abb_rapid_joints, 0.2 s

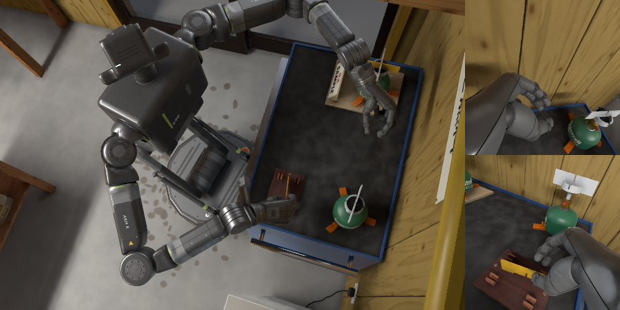R joints 62 50 -68 113 64 -45 48, 467 -74 67, -6 48 -88, 92 36 14, 17, tips 15 31 124, 24 63 125, 6 63 125, -10 40 66, -21 39 59. L joints 82 52 -67 90 79 -48 70, 614 187 232, 19 -74 -65, -97 -25 0, 17, tips 15 -31 124, 24 -63 126, 6 -63 125, -10 -40 66, -21 -39 59. Torso joints 367. Base. Camera 624 -323 1424, -26 21 -94, 86 50 -13
T_ROB_R: MoveAbsJ [61.8,50.2,-67.7,112.9,64.2,-45.3,47.7], vmax, fine, tool0;
T_ROB_R: g_MoveTo 17.3;
T_ROB_R: Set_thumb [15.1,30.6,124.3];
T_ROB_R: Set_index [24.0,62.6,125.3];
T_ROB_R: Set_middle [6.1,63.2,125.2];
T_ROB_R: Set_ring [-10.2,40.0,65.7];
T_ROB_R: Set_little [-21.1,39.3,59.1];
T_ROB_L: MoveAbsJ [82.0,52.2,-67.3,90.3,78.6,-47.5,70.2], vmax, fine, tool0;
T_ROB_L: g_MoveTo 17.3;
T_ROB_L: Set_thumb [14.5,-30.7,124.3];
T_ROB_L: Set_index [24.0,-63.0,125.6];
T_ROB_L: Set_middle [6.2,-63.0,125.3];
T_ROB_L: Set_ring [-9.7,-39.8,66.3];
T_ROB_L: Set_little [-21.4,-39.5,59.3];
Set_torso [367.1];
Set_base [0.0,0.0,0.0];

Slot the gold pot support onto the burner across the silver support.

T_ROB_R: MoveAbsJ [61.3,50.2,-67.8,113.0,63.3,-44.7,47.8], vmax, fine, tool0;
T_ROB_R: g_MoveTo 17.7;
T_ROB_R: Set_thumb [15.3,30.2,124.6];
T_ROB_R: Set_index [23.8,62.7,125.3];
T_ROB_R: Set_middle [6.0,63.2,125.6];
T_ROB_R: Set_ring [-10.2,40.0,66.2];
T_ROB_R: Set_little [-21.5,39.3,59.1];
T_ROB_L: MoveAbsJ [82.0,52.2,-67.3,90.2,78.6,-47.5,70.1], vmax, fine, tool0;
T_ROB_L: g_MoveTo 17.1;
T_ROB_L: Set_thumb [14.5,-30.6,124.3];
T_ROB_L: Set_middle [6.1,-62.2,125.3];
T_ROB_L: Set_ring [-9.8,-39.9,66.4];
T_ROB_L: Set_little [-20.9,-39.5,58.7];
Set_base [0.0,0.1,0.0];
